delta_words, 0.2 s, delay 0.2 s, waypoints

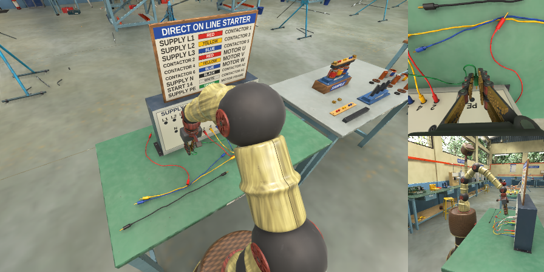R -72 706 581, -9 98 15, -88 -1 -48, 12. Base. Head -25 46. Camera 803, 0 72 69, 100 0 0

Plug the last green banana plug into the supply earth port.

R left 4 down 14 away 47 tipaway 0 close 5 B500500500 E502502
